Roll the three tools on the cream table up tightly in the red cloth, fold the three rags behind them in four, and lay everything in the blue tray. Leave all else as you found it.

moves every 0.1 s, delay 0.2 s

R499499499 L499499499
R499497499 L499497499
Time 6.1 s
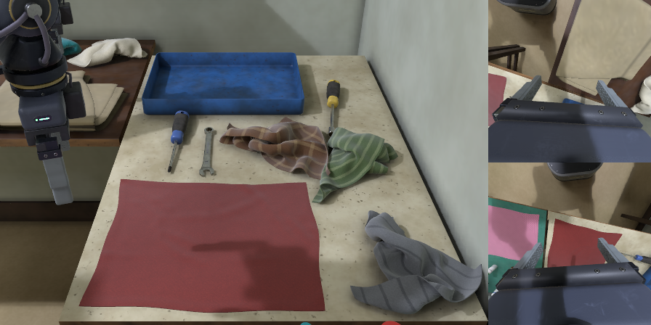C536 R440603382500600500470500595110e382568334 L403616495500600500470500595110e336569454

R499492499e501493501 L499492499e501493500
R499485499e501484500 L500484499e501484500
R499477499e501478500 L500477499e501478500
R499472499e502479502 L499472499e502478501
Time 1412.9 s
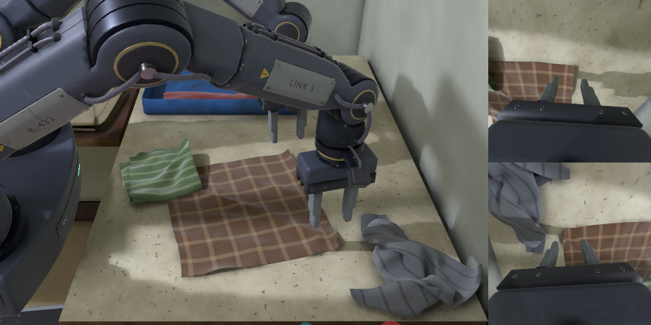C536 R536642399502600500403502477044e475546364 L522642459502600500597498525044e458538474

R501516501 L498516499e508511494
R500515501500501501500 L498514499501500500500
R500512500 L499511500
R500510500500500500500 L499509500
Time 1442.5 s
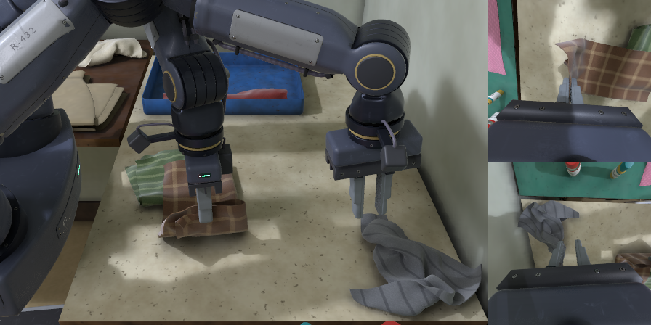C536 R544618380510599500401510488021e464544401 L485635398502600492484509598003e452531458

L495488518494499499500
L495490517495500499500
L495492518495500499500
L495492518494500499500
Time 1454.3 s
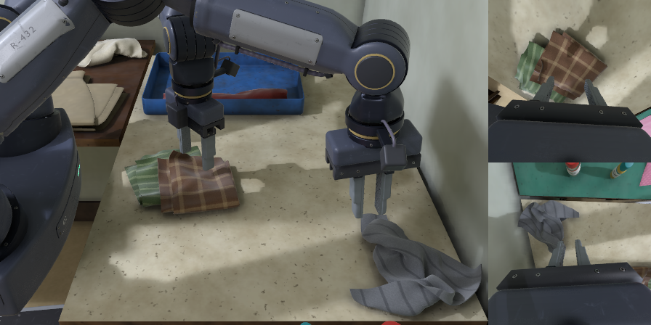C536 R544618380510599500401510488021e464544401 L479637435499600500561500421060e455549503

L496510502
L494509505
L493507508
L492504510
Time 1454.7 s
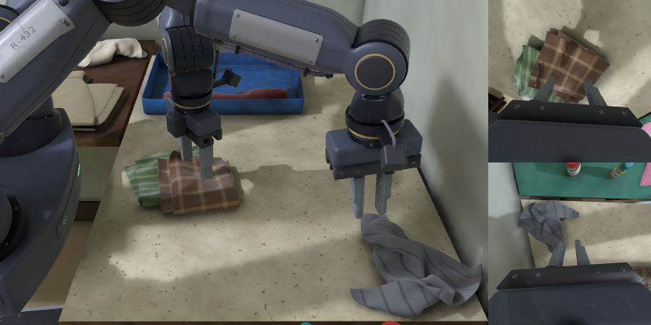C536 R544618380510599500401510488021e464544401 L478641435500600500558500418060e456550503

L490503510
L491502510e494502510
L492502509
L495501506
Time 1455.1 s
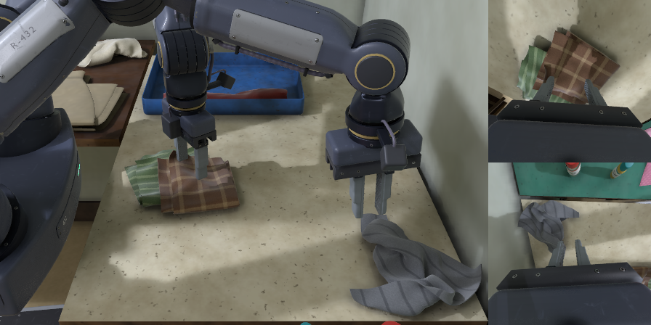C536 R544618380510599500401510488021e464544401 L475643439500600500558500418060e453550507

L496500504
hold
hold
hold
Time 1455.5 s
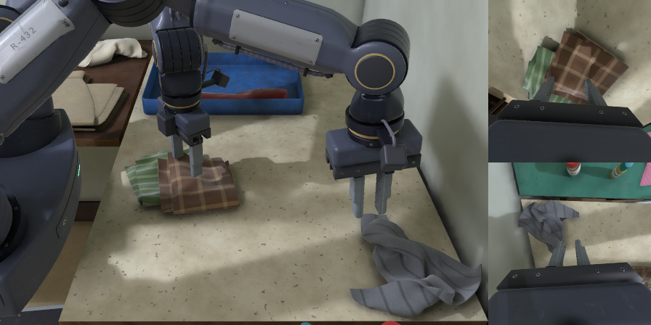C536 R544618380510599500401510488021e464544401 L473644442500600500558500418060e452550508

L499501499
L499503499
L499504500
L499504500
L499504500
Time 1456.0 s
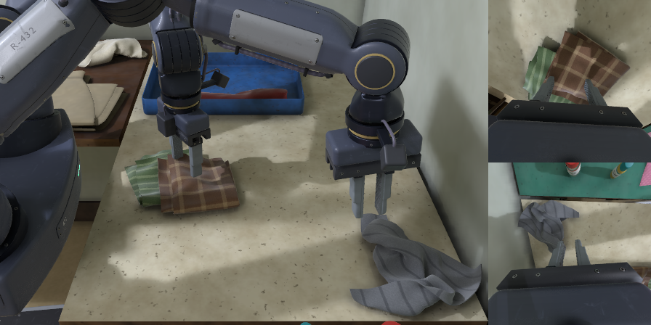C536 R544618380510599500401510488021e464544401 L473645442500600500558500418060e453551508

L499504500
L499504500
L499504499
L499503499
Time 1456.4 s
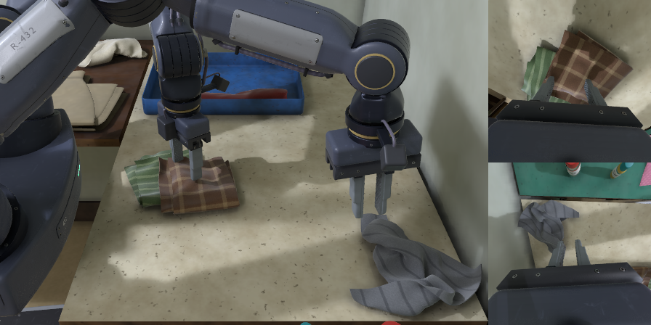C536 R544618380510599500401510488021e464544401 L473647442500600500558500418060e453552508

L499503499
L499504500
L499505500
L499504500
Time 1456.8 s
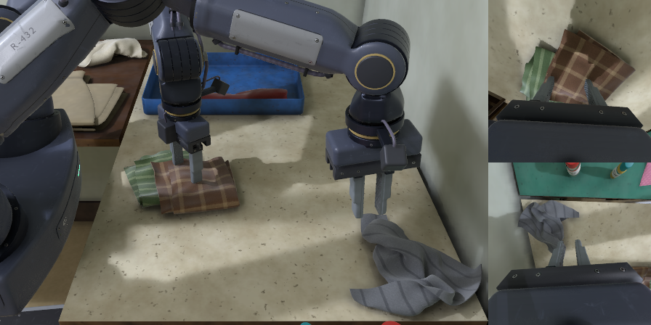C536 R544618380510599500401510488021e464544401 L473648442500600500558500419060e454553508

L499504499
L499504499
L499504500499499500500
L499503500
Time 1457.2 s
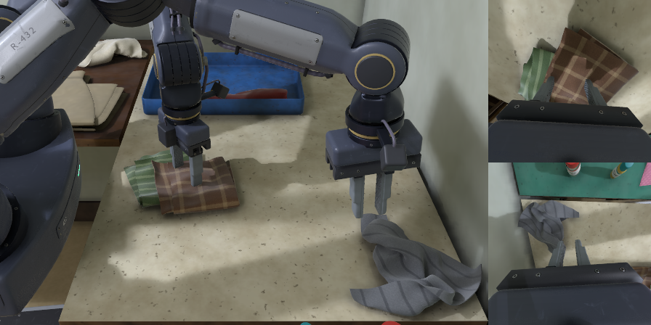C536 R544618380510599500401510488021e464544401 L473650442500600500558501419060e455554507

L499499500500500500500
hold
hold
hold
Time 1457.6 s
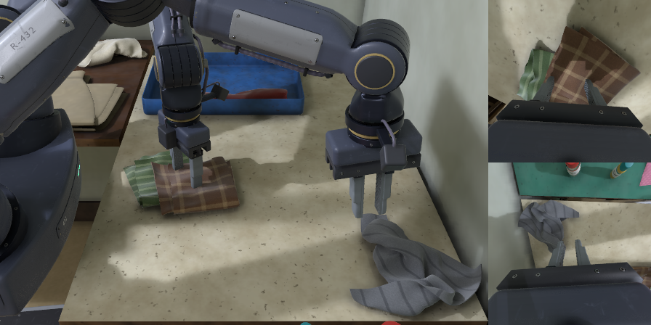C536 R544618380510599500401510488021e464544401 L473650442499600500558500419060e455554507

hold
hold
hold
hold
hold
L499501500
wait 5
L499500500500498500500
L499501500500496500500
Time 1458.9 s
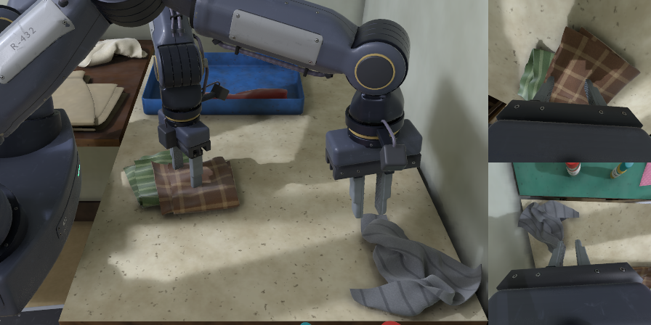C536 R544618380510599500401510488021e464544401 L473651442499600500558500419060e455554507

L499501501500493500500
L499501501500491500500
L499500502500488500500
L499501502499486499500
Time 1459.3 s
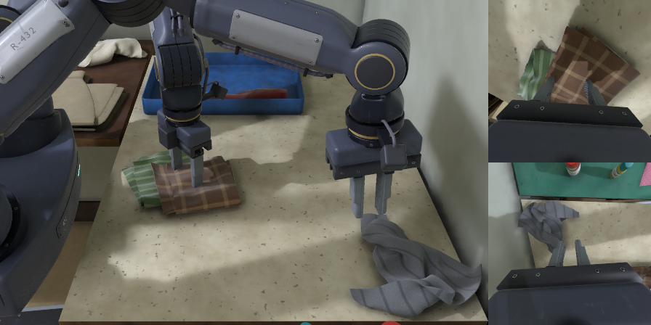C536 R544618380510599500401510488021e464544401 L473651442499600500565501424060e455553507

L499501502499486499500
L499501502500486500500
L500501502500486500500
L500501503500485500500
